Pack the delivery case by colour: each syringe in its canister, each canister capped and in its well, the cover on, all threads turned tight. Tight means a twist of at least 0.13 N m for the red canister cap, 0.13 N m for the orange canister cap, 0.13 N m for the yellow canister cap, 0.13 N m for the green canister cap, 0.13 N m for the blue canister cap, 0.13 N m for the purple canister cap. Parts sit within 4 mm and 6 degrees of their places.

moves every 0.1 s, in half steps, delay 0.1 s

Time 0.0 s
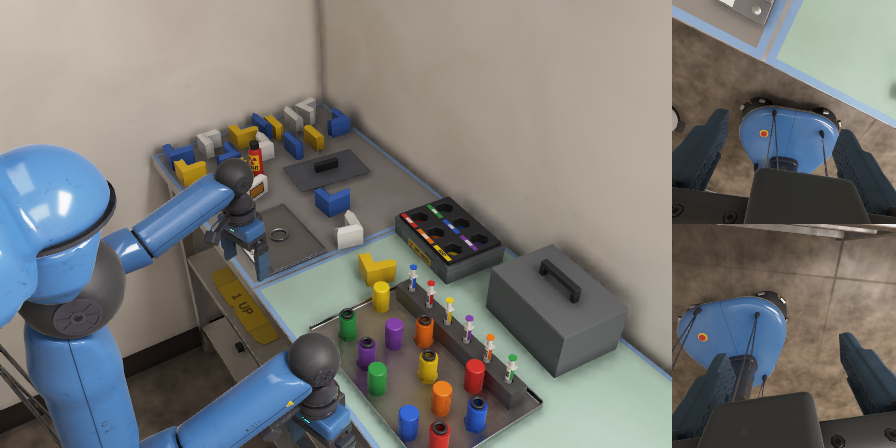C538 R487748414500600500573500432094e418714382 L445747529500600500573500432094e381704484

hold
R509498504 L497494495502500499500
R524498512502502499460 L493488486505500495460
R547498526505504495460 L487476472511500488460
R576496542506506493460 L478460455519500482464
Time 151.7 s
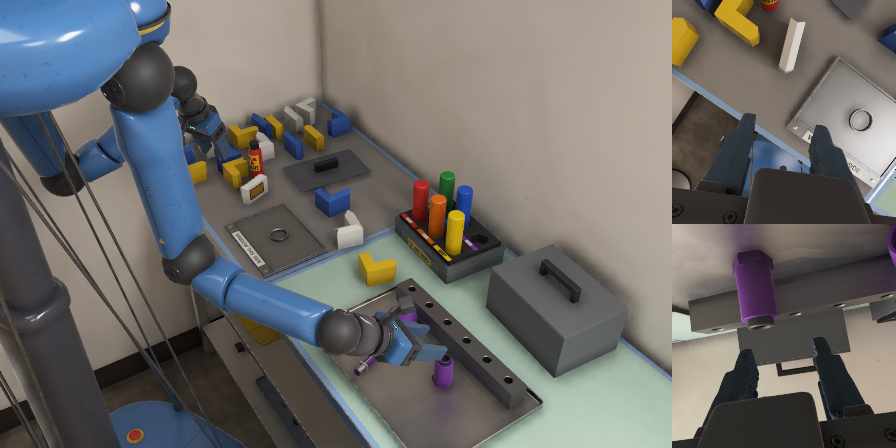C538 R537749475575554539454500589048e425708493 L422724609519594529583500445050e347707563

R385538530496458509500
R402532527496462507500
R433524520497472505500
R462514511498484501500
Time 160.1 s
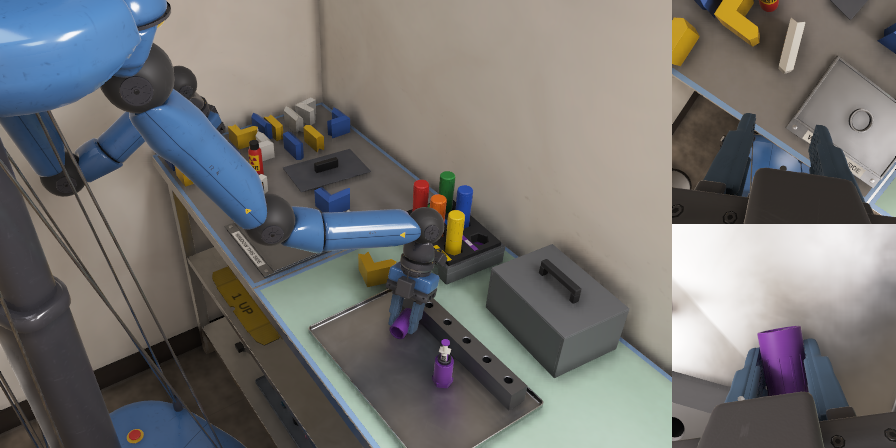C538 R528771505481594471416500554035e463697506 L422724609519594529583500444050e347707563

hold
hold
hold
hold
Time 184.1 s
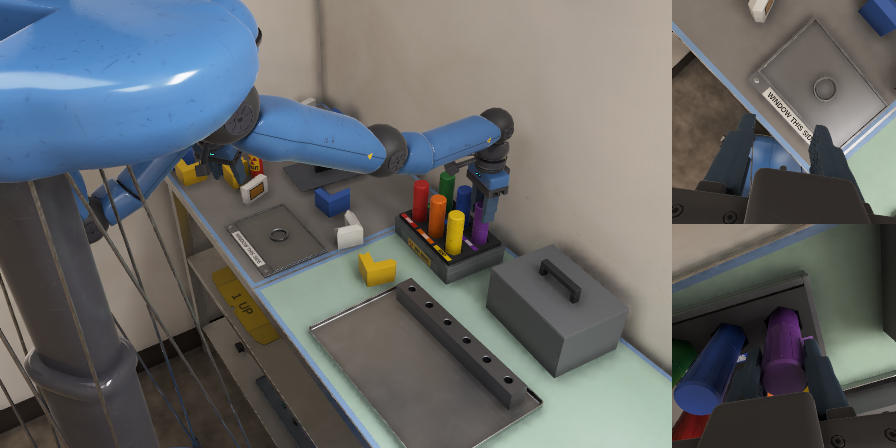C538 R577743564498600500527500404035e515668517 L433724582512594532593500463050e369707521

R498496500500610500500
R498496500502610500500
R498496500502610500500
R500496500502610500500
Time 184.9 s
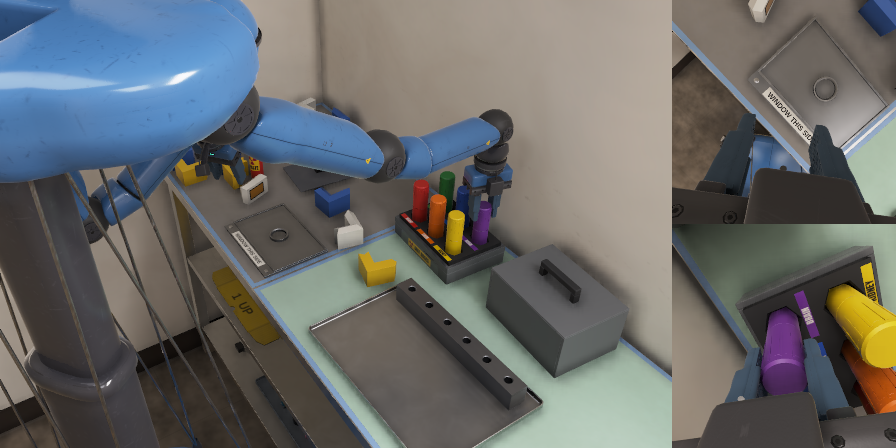C538 R577743564500600502402500483035e514670516 L433724582512594532593500463050e369707521

R498496500500548498500
R499496498500526498500
hold
hold
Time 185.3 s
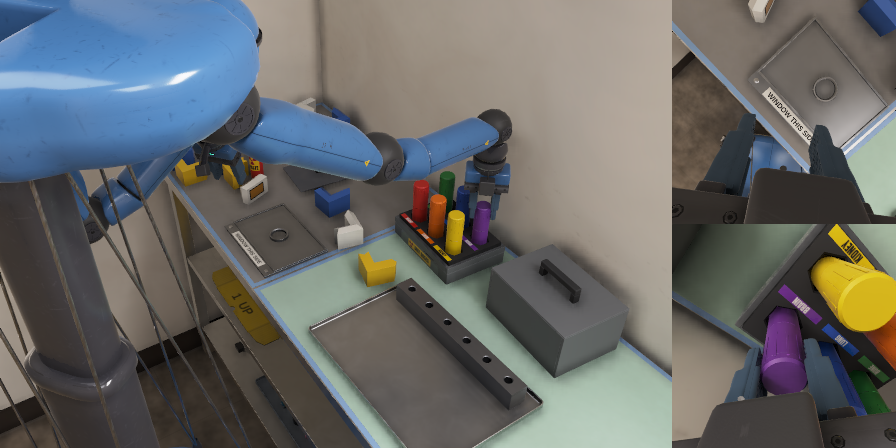C538 R577743564501600502402500519036e514671516 L433724582512594532593500463050e369707521

R499496498500490500500
R499500498500476500515
R499500498500478500500
hold
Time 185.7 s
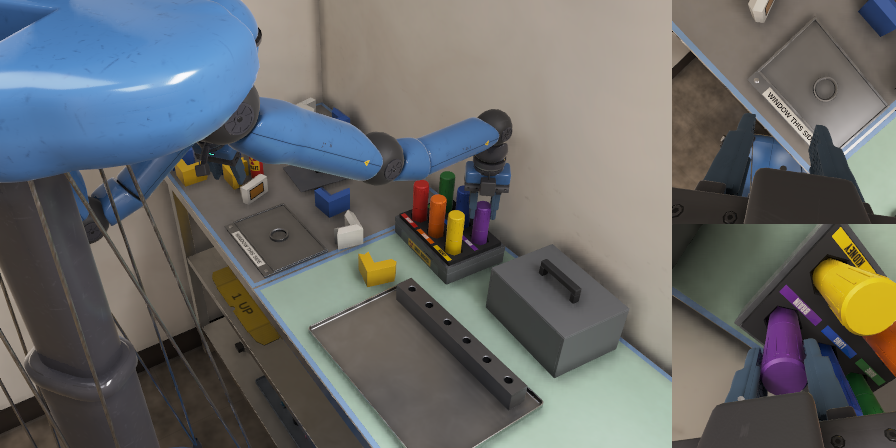C538 R577743564501600502401500514035e514671515 L433724582512594532593500463050e369707521

hold
hold
hold
R498500500
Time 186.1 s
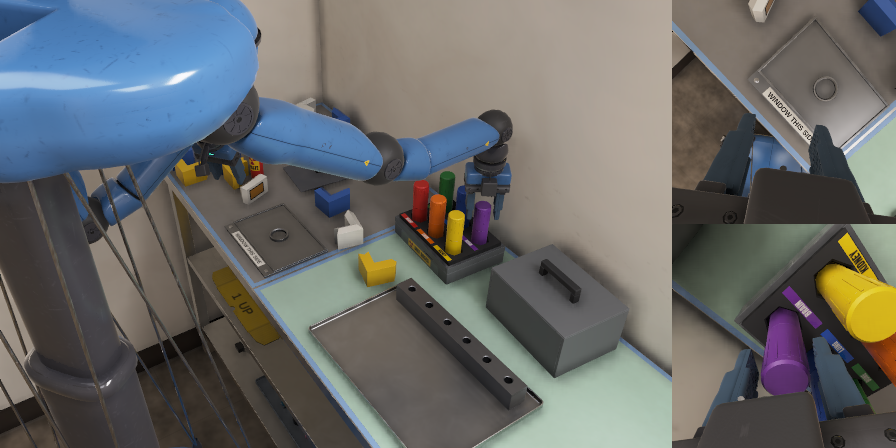C538 R577743564500600502400500508051e514671515 L433724582512594532593500463050e369707521

hold
R500496500
R500484500
R500468500
R500448498
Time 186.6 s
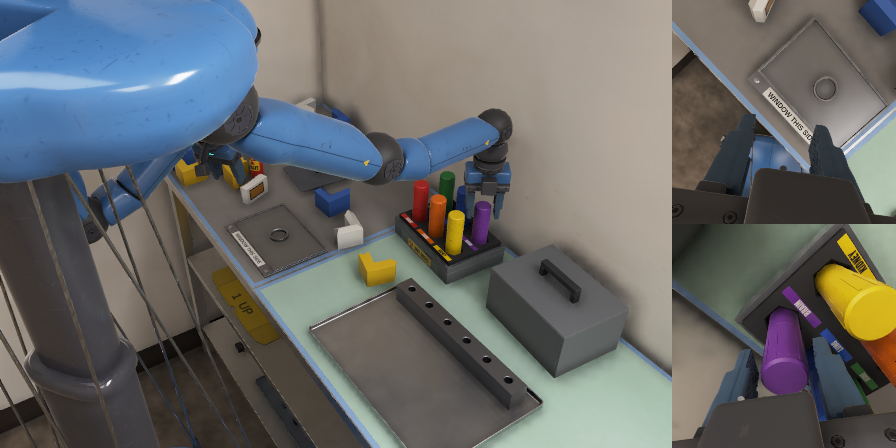C538 R577742564500600502400500508051e514671515 L433724582512594532593500463050e369707521

R502434492498498500495
R514438469492492500500
R530454438485484500500
R543476412479478501500
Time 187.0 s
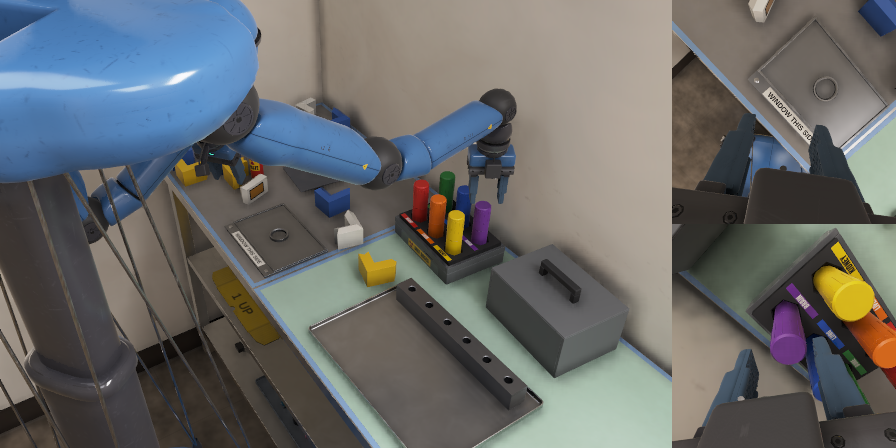C538 R579729561501600499400501505051e513672514 L433724582512594532593500463050e369707521

R551496395473474499500
R555508390472472497500
R555510390472470495500
R555508390472470495500
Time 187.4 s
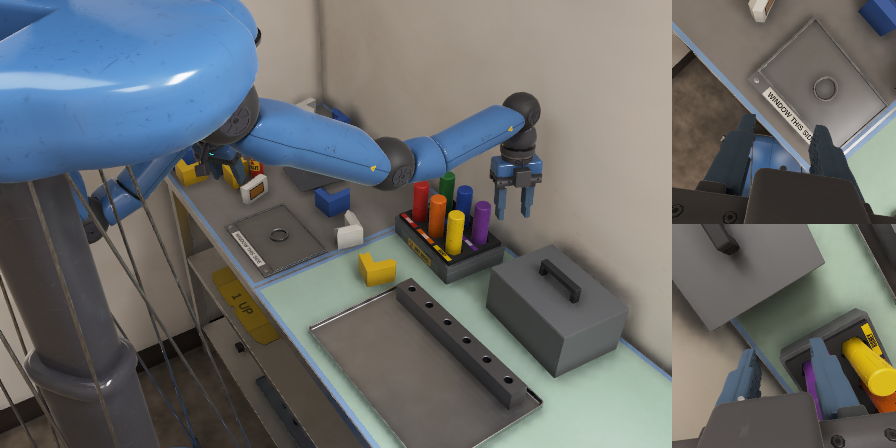C538 R589727539503598482401501486046e519670509 L433724582512594532593500463050e369707521

R552508392473472493500
R553508398476474490500
R548508407478476490500
R536506433483482494500
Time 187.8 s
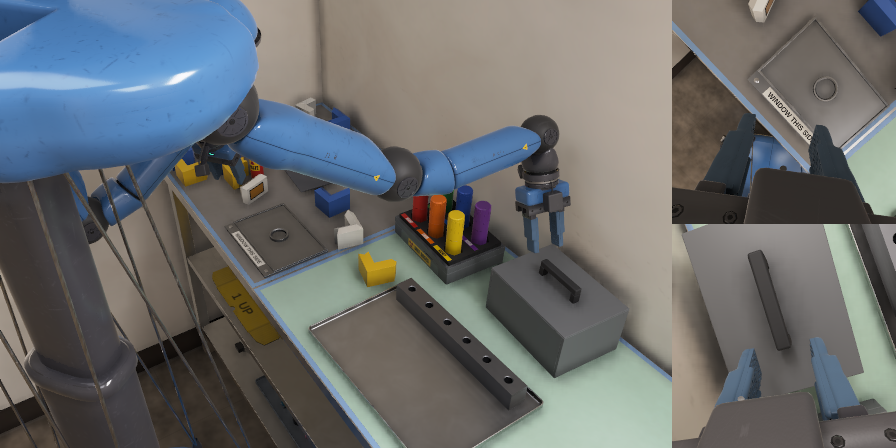C538 R601729515514593465407500464046e521672502 L433724582512594532593500463050e369707521

R521504458489488495500
R509502482
hold
hold
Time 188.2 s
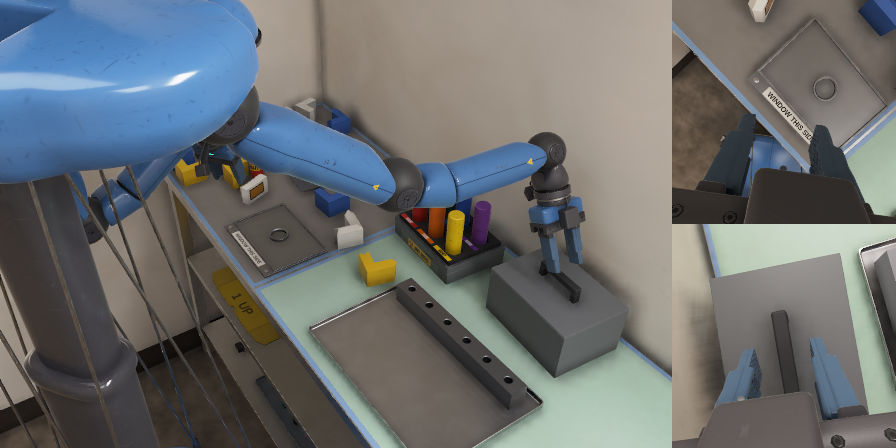C538 R607730505521589458411500455046e521674499 L433724582512594532593500463050e369707521

hold
R500518502
R500538502500500500463
R500546502
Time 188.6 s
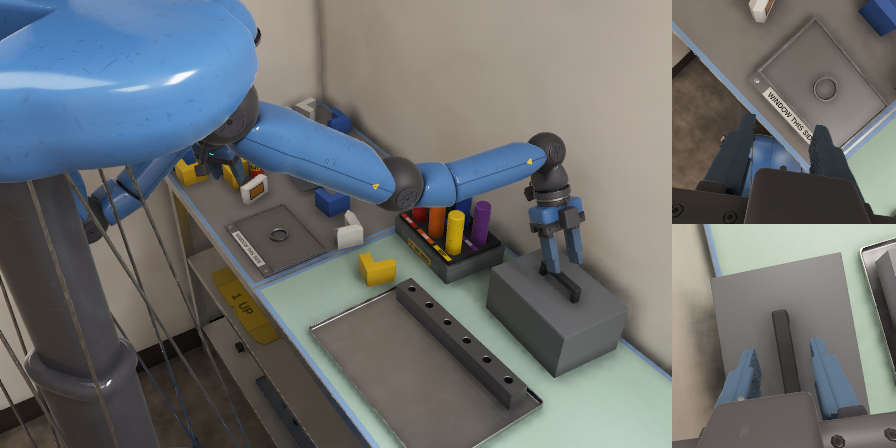C538 R607732505521588458410500455046e521673499 L433724582512594532593500463050e369707521

R500540500
R500524500
R500506500500500498500
hold
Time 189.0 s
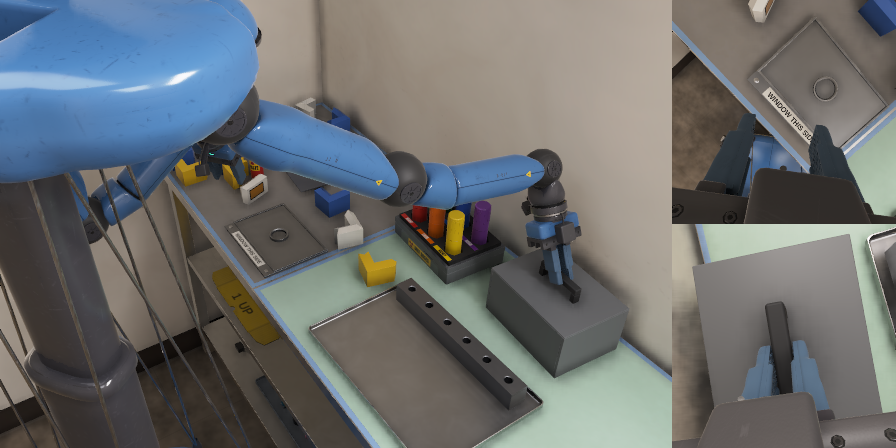C538 R607740505521588458410500455016e523671500 L433724582512594532593500463050e369707521

hold
hold
hold
R500488500
R500474500
